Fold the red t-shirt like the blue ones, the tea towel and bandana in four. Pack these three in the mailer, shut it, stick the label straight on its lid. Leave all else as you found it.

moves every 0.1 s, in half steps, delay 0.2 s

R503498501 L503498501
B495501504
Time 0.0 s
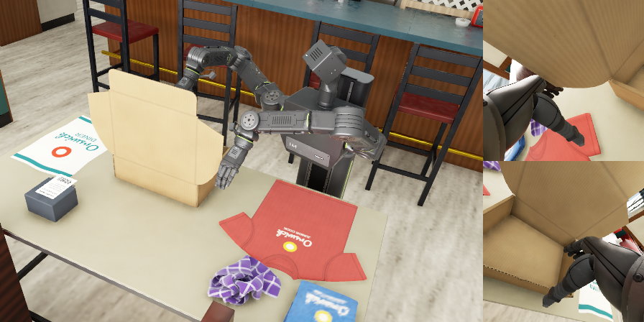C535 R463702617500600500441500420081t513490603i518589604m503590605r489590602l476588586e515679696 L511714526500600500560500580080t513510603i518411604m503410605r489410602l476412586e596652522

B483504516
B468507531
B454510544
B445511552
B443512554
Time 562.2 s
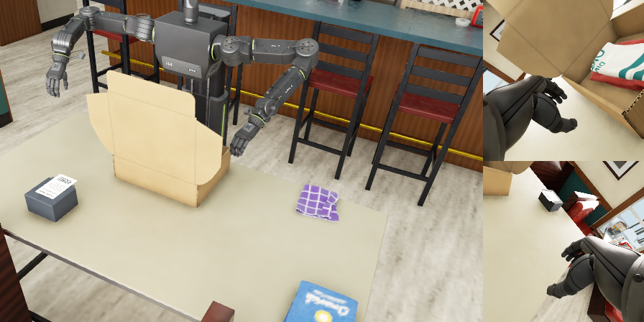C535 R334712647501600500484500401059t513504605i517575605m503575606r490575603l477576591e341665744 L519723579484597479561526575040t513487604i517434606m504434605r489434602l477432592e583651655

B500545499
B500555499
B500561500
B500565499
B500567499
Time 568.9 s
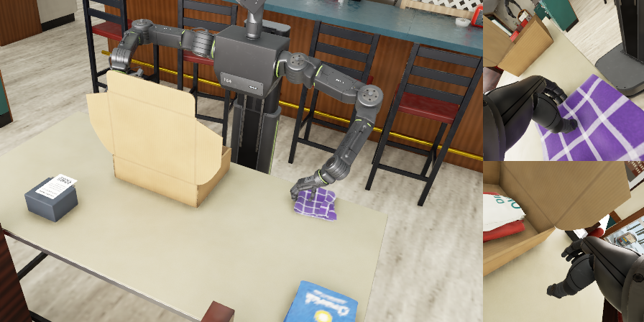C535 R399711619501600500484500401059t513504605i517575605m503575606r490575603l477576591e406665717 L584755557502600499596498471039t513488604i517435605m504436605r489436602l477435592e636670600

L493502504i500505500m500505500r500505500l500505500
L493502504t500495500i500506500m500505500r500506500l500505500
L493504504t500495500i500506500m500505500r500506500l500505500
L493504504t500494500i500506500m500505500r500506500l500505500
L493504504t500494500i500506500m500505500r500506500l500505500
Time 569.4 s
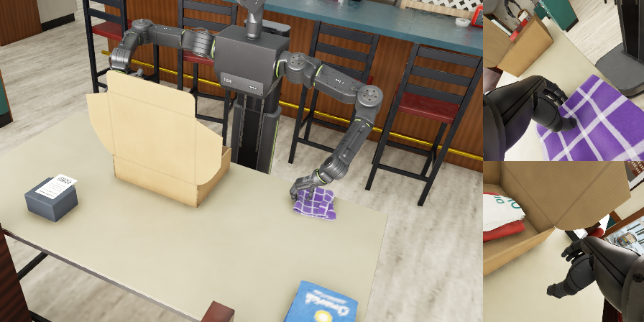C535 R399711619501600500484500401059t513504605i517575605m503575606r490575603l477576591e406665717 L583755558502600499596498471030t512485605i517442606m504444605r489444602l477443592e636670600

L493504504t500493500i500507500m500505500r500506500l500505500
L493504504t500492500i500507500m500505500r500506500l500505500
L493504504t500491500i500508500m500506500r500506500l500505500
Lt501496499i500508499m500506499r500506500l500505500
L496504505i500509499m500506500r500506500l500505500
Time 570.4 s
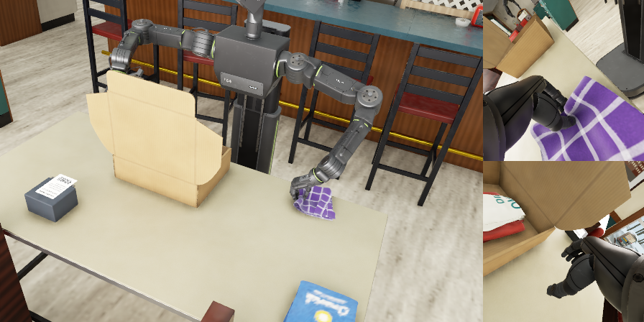C535 R399711619501600500484500401059t513504605i517575605m503575606r490575603l477576591e406665716 L580755559502600499596497471012t512483605i518458605m504458606r489461602l476457592e636670600

Lt504467488i498514493m501508495
Li498514493
Lt502474489m501508496
L501502502
hold
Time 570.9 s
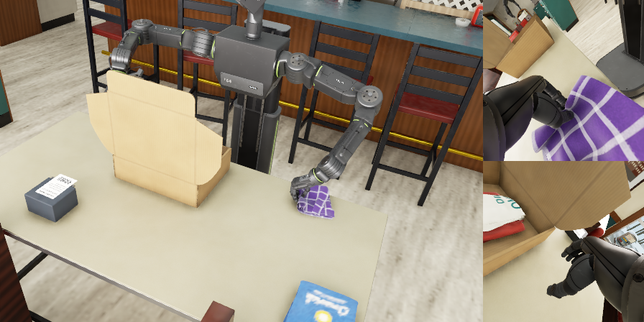C535 R399711619501600500484500401059t513504605i517575605m503575606r490575603l477576591e406665717 L580756559502600499596498471000t514473604i518461605m506460605r489461602l477460592e636670600

Lt502474489i497515492m498508496
hold
hold
Lt502473489m501508496
hold
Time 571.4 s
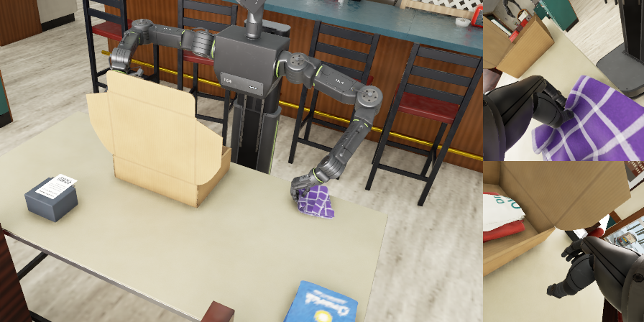C535 R399711619501600500484500401059t513504605i517575605m503575606r490575603l477576591e406665717 L580756559502600499596498471000t514473604i518461605m502461605r489461602l477460592e636670600

Li497515492
L503496501
L503490501
L504476500499500498500
L506460499498500496500
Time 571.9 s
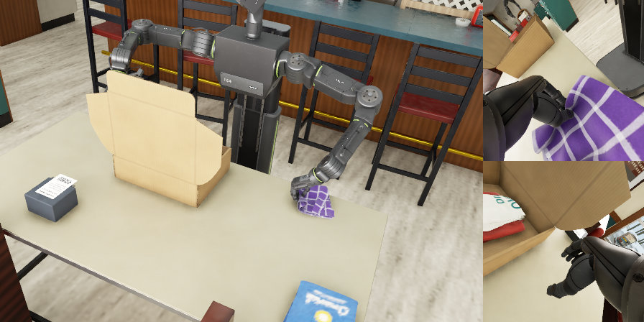C535 R399711619501600500484500401059t513504605i517575605m503575606r490575603l477576591e406665717 L580755559502600499596498471000t514472604i518460605m506461606r489461602l477460592e636670600

L510446497
L512438496499500494500
L513436495499500494500
L512434494499500494500
L514434493499500494500
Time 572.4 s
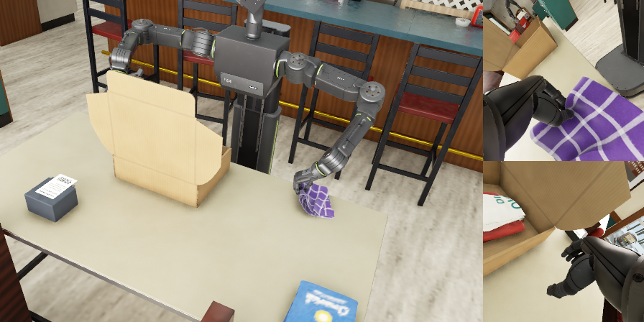C535 R399711619501600500484500401059t513504605i517575605m503575606r490575603l477576591e406665717 L582745558505600498596495471000t514472604i518460605m506461606r489462602l477460592e638666603

L513434491
L513434491499500494500
L509434491
L503432492497502495500
L495432496
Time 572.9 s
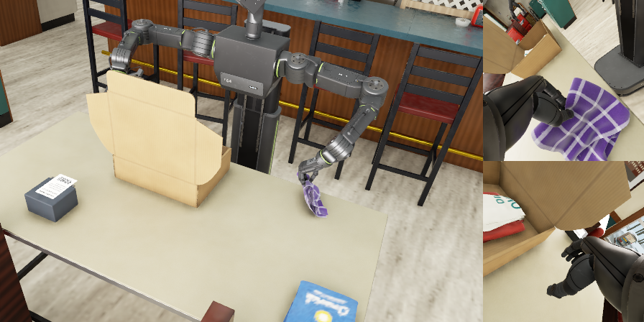C535 R399711619501600500484500401059t513504605i517575605m503575606r490575603l477576591e406665717 L584733556509600497595491471000t514472604i518460605m506461606r489462602l477460592e640664606

L487434497497504495500
L482436500500504496500
L476442501500504496500
L476450501500504496500
L479462502
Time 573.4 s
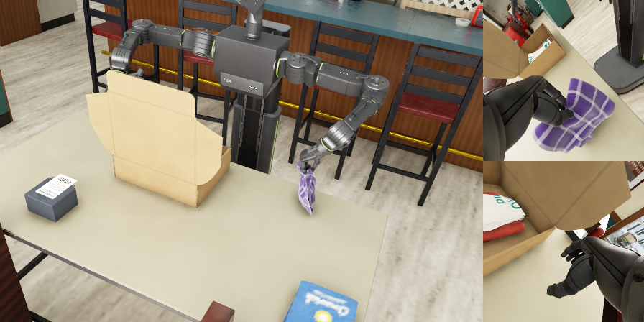C535 R399711619501600500484500401059t513504605i517575605m503575606r490575603l477576591e406665717 L583720555512599496594488470000t514472604i518460605m506461606r489462602l477460592e641662607

L486476503
hold
L496494502
hold
L501498502
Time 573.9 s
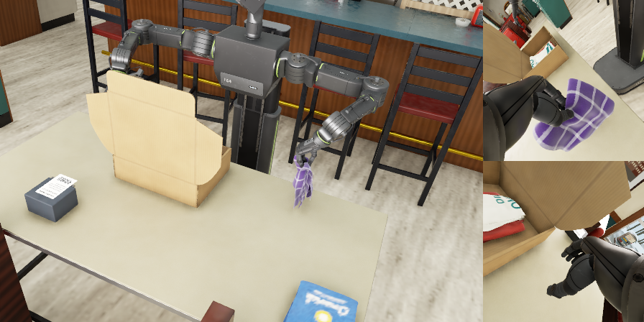C535 R399711619501600500484500401059t513504605i517575605m503575606r490575603l477576591e406665717 L579714555513599495594486468000t514472604i518460605m506461606r489462602l477460592e640662605

hold
hold
hold
hold
hold
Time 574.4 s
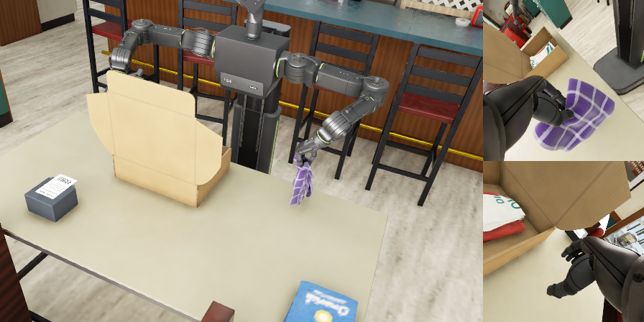C535 R399711619501600500484500401059t513504605i517575605m503575606r490575603l477576591e406665717 L579714555513599495594486468000t514472604i518460605m506461606r489462602l477460592e640662605

hold
hold
hold
hold
hold
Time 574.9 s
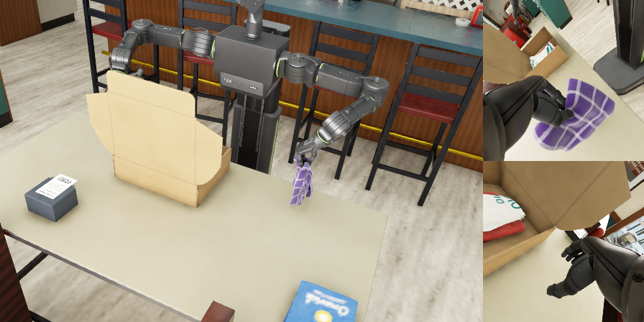C535 R399711619501600500484500401059t513504605i517575605m503575606r490575603l477576591e406665717 L579714555513599495594486468000t514472604i518460605m506461606r489462602l477460592e640662605

hold
hold
hold
hold
hold
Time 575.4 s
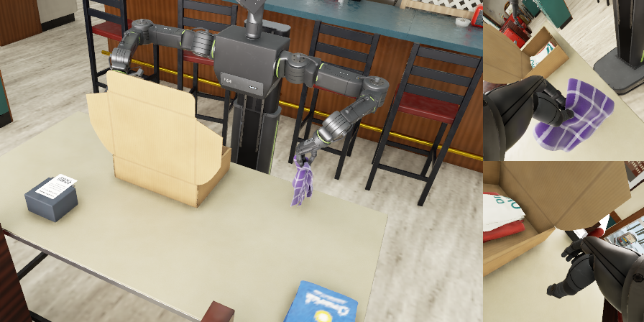C535 R399711619501600500484500401059t513504605i517575605m503575606r490575603l477576591e406665717 L579714555513599495594486468000t514472604i518460605m506461606r489462602l477460592e640662605

hold
hold
hold
hold
hold
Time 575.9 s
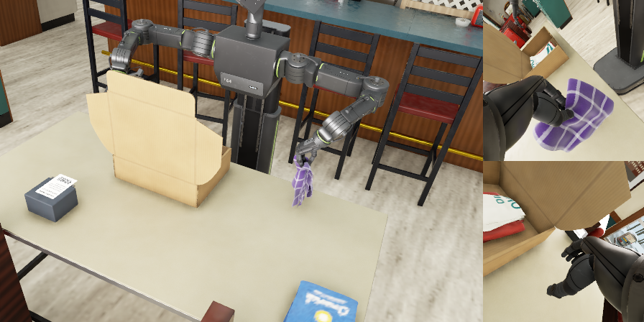C535 R399711619501600500484500401059t513504605i517575605m503575606r490575603l477576591e406665717 L579714555513599495594486468000t514472604i518460605m506461606r489462602l477460592e640662605

hold
L496498502
L489498501500502500500
L477496498
L465494498
L451492496500504500500
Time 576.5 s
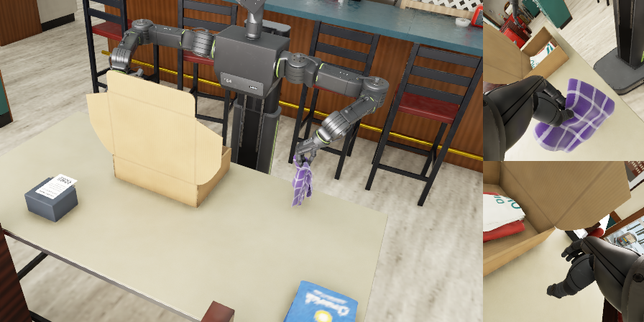C535 R399711619501600500484500401059t513504605i517575605m503575606r490575603l477576591e406665717 L578714555513599496594486468000t514472604i518460605m506461606r489462602l477460592e639662604

L437492496e474506457
L424492496498506501500e465506448
L415492496498506501500e459506447
L411492498498506501500e453510443
L411492501500506500500e451508444
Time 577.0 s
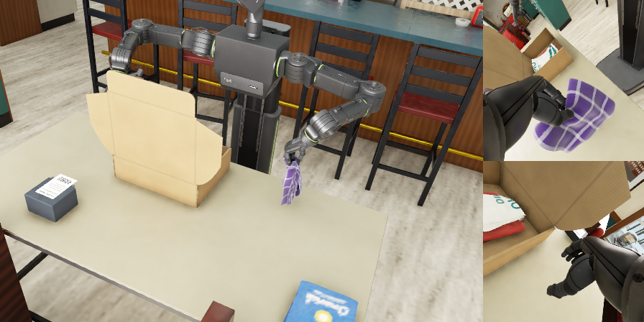C535 R399711619501600500484500401059t513504605i517575605m503575606r490575603l477576591e406665717 L567713554513599495593486465000t514472604i518460605m506461606r489462602l477460592e635664598

L411494505500506500500
L410494508500506500500
L411496510498506501500
L410498512499506503500
L411498514
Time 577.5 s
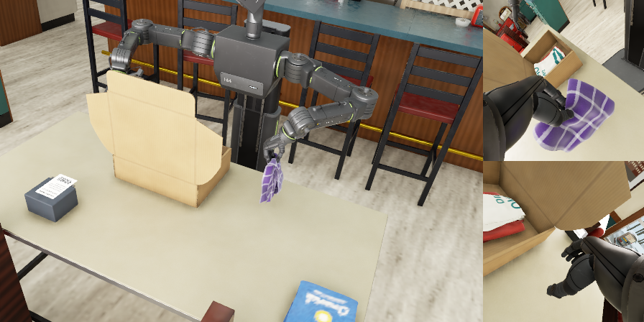C535 R399711619501600500484500401059t513504605i517575605m503575606r490575603l477576591e406665717 L547712554514599494591485461000t514472604i518460605m506461606r489462602l477460592e623666585

L409500515501504502500
L410500517
L411500519500502500500e435502461
L412500520498502501500e432500463
L413502522e431498466
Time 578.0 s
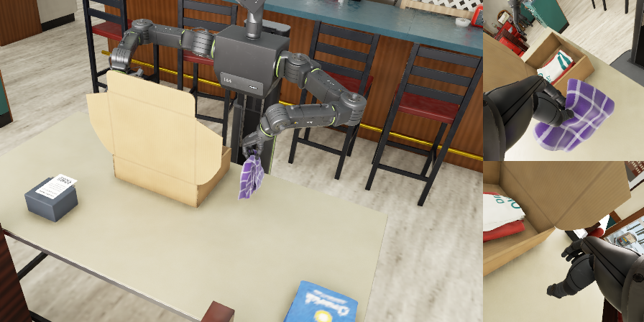C535 R399711619501600500484500401059t513504605i517575605m503575606r490575603l477576591e406665717 L529712557513599495590486459000t514472604i518460605m506461606r489462602l477460592e611668576

L414502526498504501500
L417502527
L428502526499502498500
L442502523
L452502520499500498500
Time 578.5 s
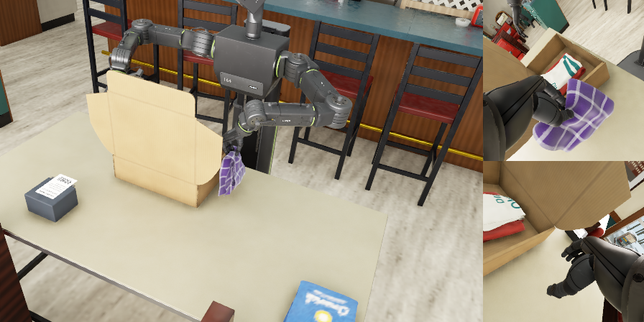C535 R399711619501600500484500401059t513504605i517575605m503575606r490575603l477576591e406665717 L513712561513599494589485457000t514472604i518460605m506461606r489462602l477460592e600668571

L458502519
L460504518497500499500
L460504518
L460504518497500499500
L460504518499500498500
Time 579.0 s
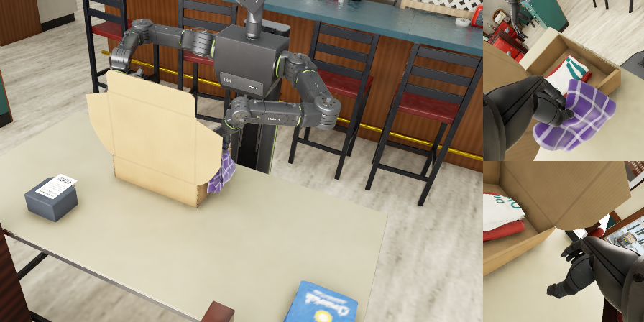C535 R399711619501600500484500401059t513504605i517575605m503575606r490575603l477576591e406665717 L502713565515599493589483457000t514472604i518460605m506461606r489462602l477460592e588668568

L460508518498500496500
L462512517e454498494
L463514519
L465516520497500499500
L466518517497500499500
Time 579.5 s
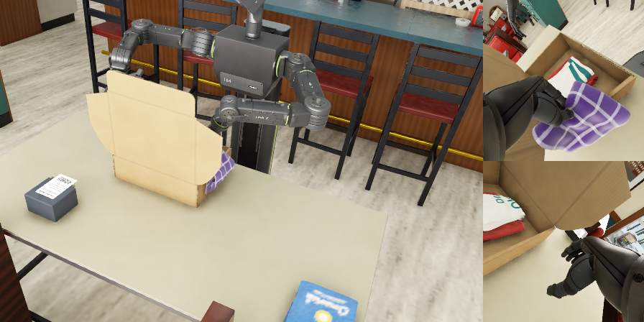C535 R399711619501600500484500401059t513504605i517575605m503575606r490575603l477576591e406665717 L494715568517598492588481457000t514472604i518460605m506461606r489462602l477460592e580668566

L466522517498500496500
L466522517
L466524517
L466522517497500499500
L467522519496500497500
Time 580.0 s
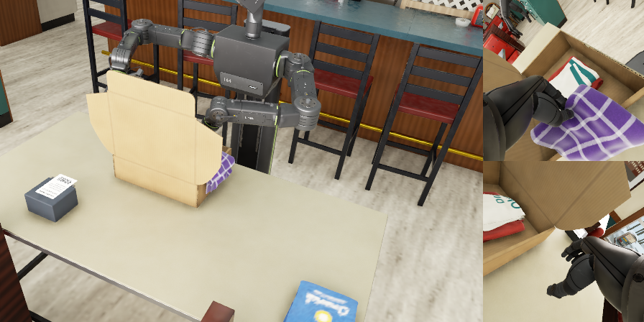C535 R399712619501600500484500401059t513504605i517575605m503575606r490575603l477576591e406665717 L487719571519598491588479457000t514472604i518460605m506461606r489462602l477460592e573670566

L468522516
L468524516
L466524517499500498500
L466524517498500496500
L466522517
